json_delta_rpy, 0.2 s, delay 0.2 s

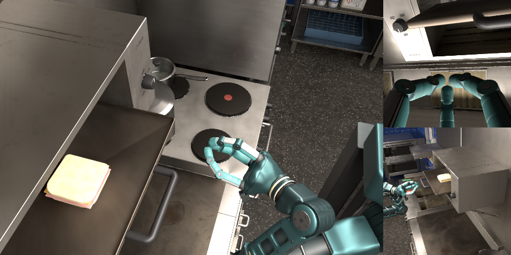R 97 -431 1558, -16 -95 27, 80 3 60, 7, tips 0 -12 152, 10 6 152, -10 6 152. Camera 554 -345 2187, -61 -18 -77, -29 96 0

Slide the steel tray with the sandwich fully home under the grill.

{"arm": {"position": {"x": 21.1, "y": 1.9, "z": 1.2}, "rotation": {"roll": -6.4, "pitch": -4.6, "yaw": 4.4}}}
